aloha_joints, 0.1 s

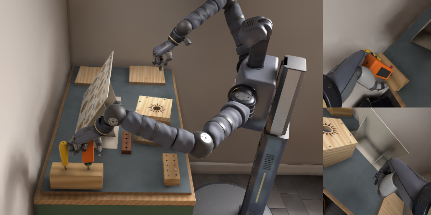R joints 146 24 -125 111 112 -41 42, 480 -13 228, 0 0 -100, 82 57 0, 0, tips 21 44 80, 17 48 124, 6 44 74, -10 40 66, -22 38 60. L joints 90 75 -66 63 83 -73 -7, 561 625 178, 1 0 -100, -99 -11 -1, 68, tips 15 -5 124, 23 -88 126, 6 -88 126, -10 -41 66, -22 -40 59. Torso joints 622. Base. Camera 63 1581 1093, 20 -81 -55, -95 -29 8
[1.567, 1.303, -1.154, 1.099, 1.451, -1.282, -0.124, 0.71, 0.015, -0.005, 0.124, 0.023, -0.088, 0.126, 0.006, -0.088, 0.126, -0.010, -0.041, 0.066, -0.022, -0.040, 0.059, 2.542, 0.422, -2.179, 1.929, 1.947, -0.717, 0.733, 0.00, 0.021, 0.044, 0.080, 0.017, 0.048, 0.124, 0.006, 0.044, 0.074, -0.010, 0.040, 0.066, -0.022, 0.038, 0.060, 0.622, 0.000, 0.000, 0.000]

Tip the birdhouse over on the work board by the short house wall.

[1.607, 1.281, -1.137, 1.073, 1.429, -1.330, -0.133, 0.71, 0.015, -0.005, 0.124, 0.023, -0.089, 0.126, 0.006, -0.088, 0.126, -0.010, -0.041, 0.066, -0.021, -0.039, 0.060, 2.542, 0.423, -2.179, 1.930, 1.947, -0.717, 0.732, 0.00, 0.021, 0.044, 0.080, 0.017, 0.047, 0.125, 0.006, 0.044, 0.074, -0.010, 0.040, 0.066, -0.023, 0.038, 0.061, 0.622, 0.000, 0.000, 0.000]
